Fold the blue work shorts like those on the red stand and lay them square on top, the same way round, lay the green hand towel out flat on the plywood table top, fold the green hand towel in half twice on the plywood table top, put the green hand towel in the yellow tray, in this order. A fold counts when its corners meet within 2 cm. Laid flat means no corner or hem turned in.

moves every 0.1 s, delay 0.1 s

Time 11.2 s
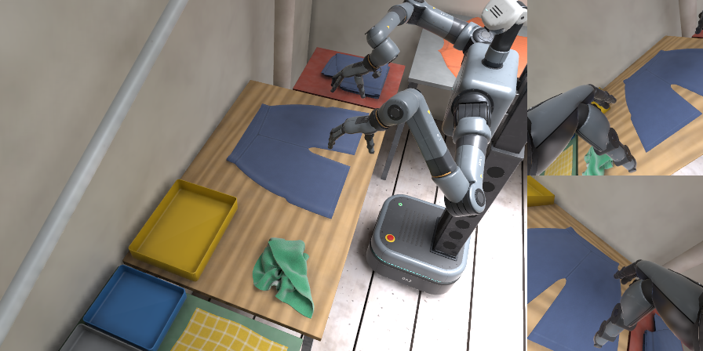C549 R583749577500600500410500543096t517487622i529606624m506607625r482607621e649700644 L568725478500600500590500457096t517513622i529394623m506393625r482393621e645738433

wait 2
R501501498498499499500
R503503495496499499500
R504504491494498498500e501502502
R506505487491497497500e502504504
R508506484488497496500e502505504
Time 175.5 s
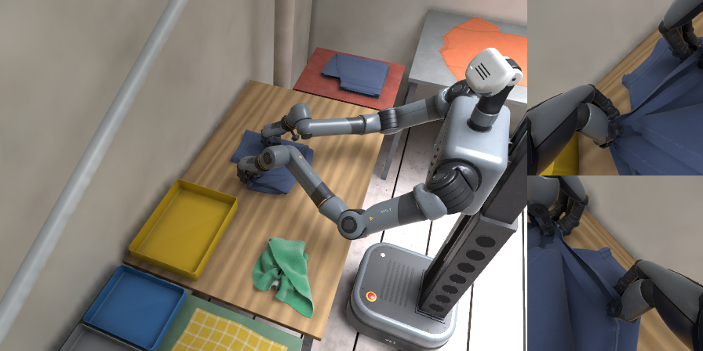C549 R506801551494600503402493519000t517535623i524549625m506550625r487547621e621766551 L487800512494600503585507448000t517462623i524445624m506446625r487452621e570765431

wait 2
Rt505536482i498477488m500487493r500501500
Rt503525489i499487494m500495496r499506501
Rt501505498i501506499m500510499r499511500
Rt500492501i502517501m500515500r498521502
Rt500489501i502519501m500514499r499516500
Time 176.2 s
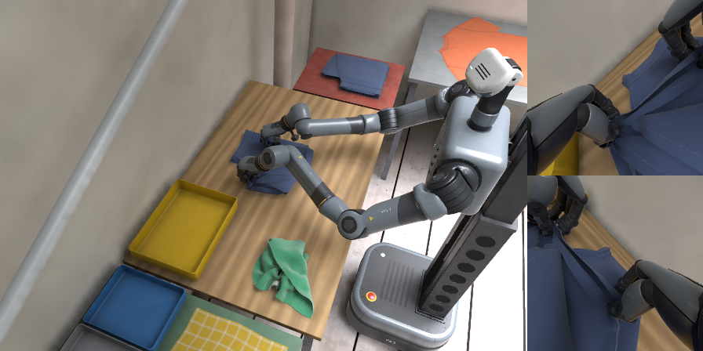C549 R505801552494600504402493520000t517536622i524551625m506553625r487553621e621766551 L487800512494600503585507448000t517462623i524445624m506446625r487452621e570765431

Rt500486502i501515500m500511500
Rt500494500i501505499m500505500
Rt500498500
Ri500499500
hold
Rt500501500
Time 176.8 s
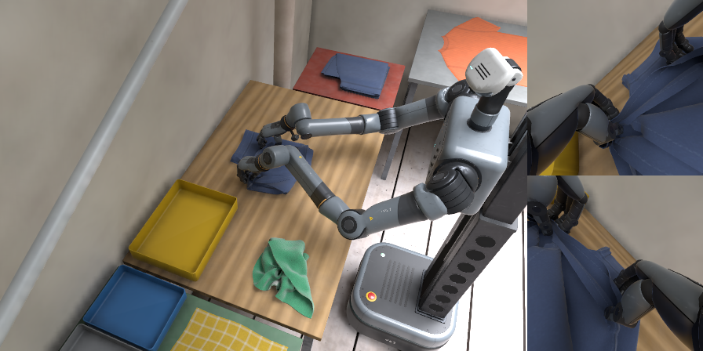C549 R505801552494600504402493520027t517525623i525568625m506568624r485569621e621766551 L487800512494600503585507448000t517462623i524445624m506446625r487452621e570765431

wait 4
R501499500501500502500
R501499501502500505500
R501499501503500508500
R500499501504500510500
R494499502504500508500
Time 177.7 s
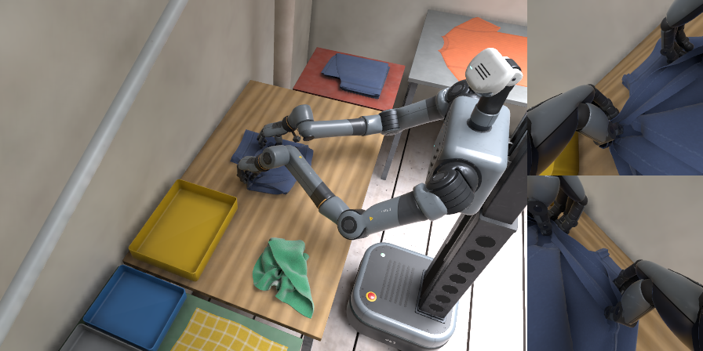C549 R505800552487599506403486519026t517526623i525568625m506568624r485569621e624768552 L487800512494600503585507448000t517462623i524445624m506446625r487452621e570765431

R488500504502500505500
R483500505501500502500
R481500506
R481500506e484483501
R482500506e484481503
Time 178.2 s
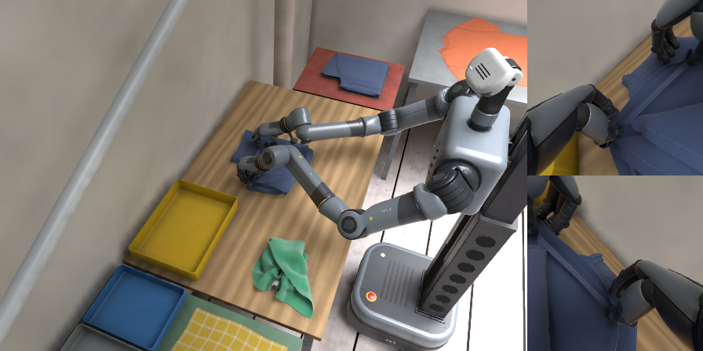C549 R498800555479597510404478518026t517526623i525568625m506568624r485569621e621766550 L487800512494600503585507448000t517462623i524445624m506446625r487452621e570765431

R482499507e483481499
R482497506
R487491505
R494484503
R500481502500499500500
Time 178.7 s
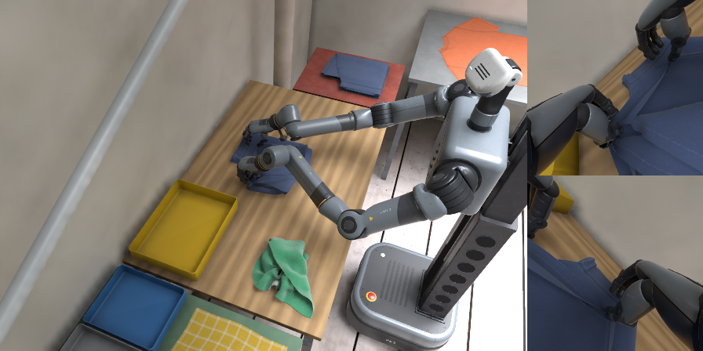C549 R489799558479597510404478518026t517525623i525568625m506568624r485569621e612756550 L487800512494600503585507448000t517462623i524445624m506446625r487452621e570765431

R504481502499498499500
R510484501499498497500
R515488499499498497500
R517491499499498497500
R518493499499498497500
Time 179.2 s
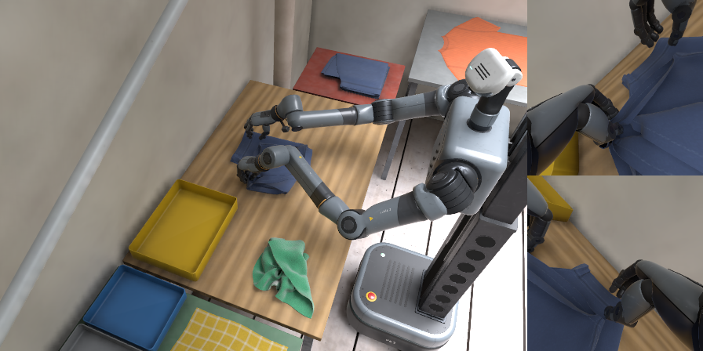C549 R493790558482598509403480516026t517525623i525568625m506568624r485569621e614756554 L487800512494600503585507448000t517462623i524445624m506446625r487452621e570765431

R519494498500497497500
R519494497500497497500
R519495497499498497500
R519495497499498497500
R519495497499498497500
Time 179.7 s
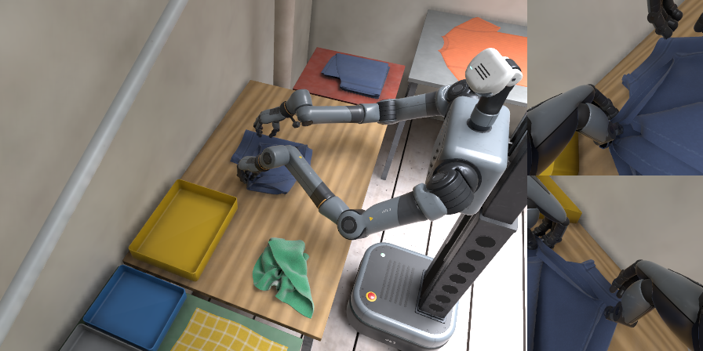C549 R503787557486599507402485512026t517525623i525568625m506568624r485569621e621761559 L487800512494600503585507448000t517462623i524445624m506446625r487452621e570765431

R519496496499497497500
R518496496499496497500
R518496497499496497500
R519496496499496497500
R519497495499496497500
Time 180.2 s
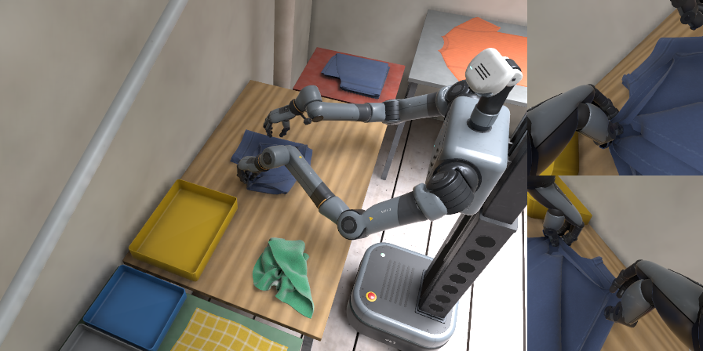C549 R513784555490599505401490506026t517525623i525568625m506568624r485569621e627764563 L487800512494600503585507448000t517462623i524445624m506446625r487452621e570765431

R519496496499497497500
R519497496499497497500
R519497495499496497500e511502508
R519498495499496497500
R519498495499496497500
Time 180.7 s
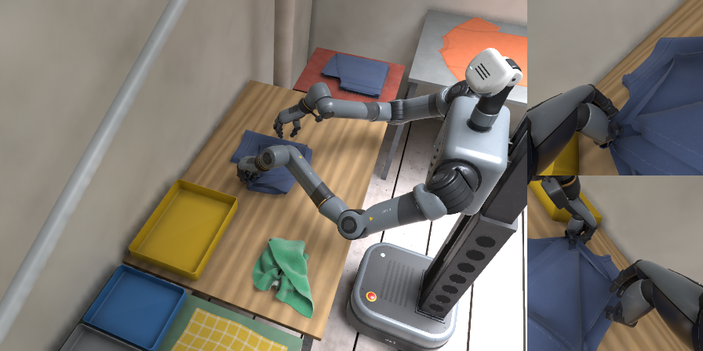C549 R524783552495600502400495500026t517525623i525568625m506568624r485569621e633766566 L487800512494600503585507448000t517462623i524445624m506446625r487452621e570765431

R518498495498497497500
R517498495499497498500
R515499495499497498500
R512499496499498498500
R508500497499498498500
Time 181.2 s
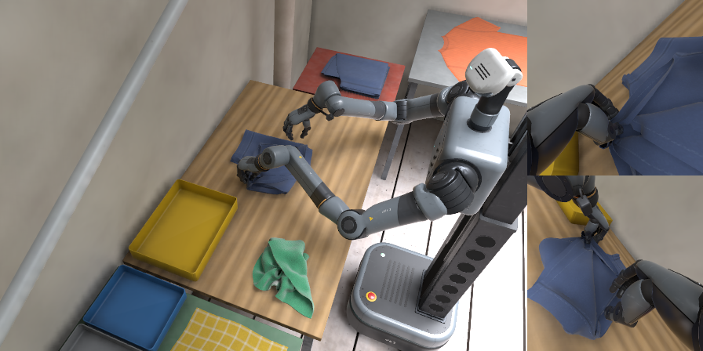C549 R533782549499600500400499493026t517525623i525568625m506568624r485569621e639768568 L487800512494600503585507448000t517462623i524445624m506446625r487452621e570765431

R504501499500499499500
hold
hold
R502499496
R505500491
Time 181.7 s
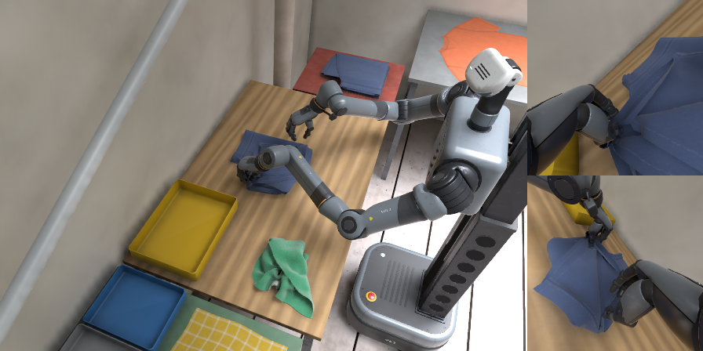C549 R536782548500600500400500492026t517525623i525568625m506568624r485569621e640769569 L487800512494600503585507448000t517462623i524445624m506446625r487452621e570765431

R507501485
R508501482
R509502478500501500500
R509503476
R508504475
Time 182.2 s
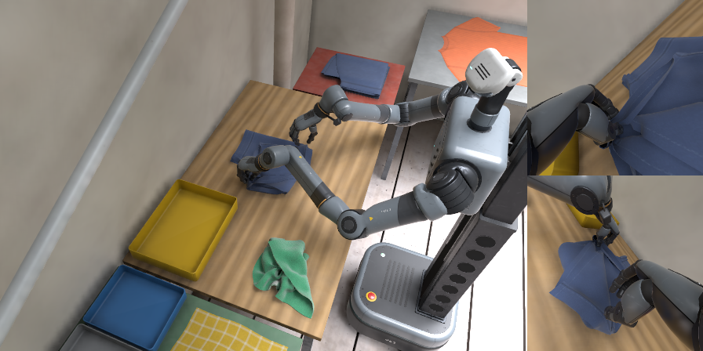C549 R539782540500600500400500492026t517525623i525568625m506568624r485569621e641771567 L487800512494600503585507448000t517462623i524445624m506446625r487452621e570765431

R507506474
R505508477
R503508480
R502507484
R501505489
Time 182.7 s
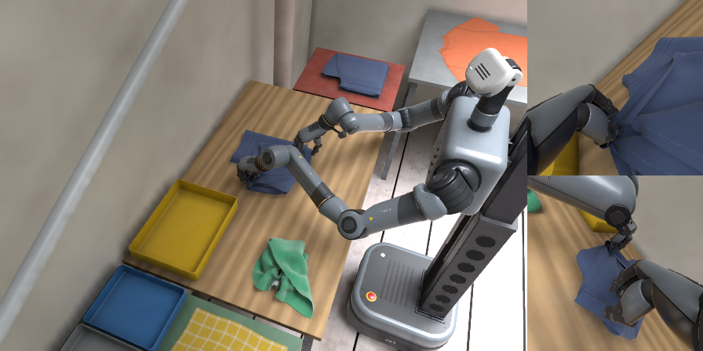C549 R542786527500600500400500493026t517525623i525568625m506568624r485569621e641774562 L487800512494600503585507448000t517462623i524445624m506446625r487452621e570765431

R500503494
hold
hold
hold
R500500499500501502500t500495500i500504500m500505500r500504500
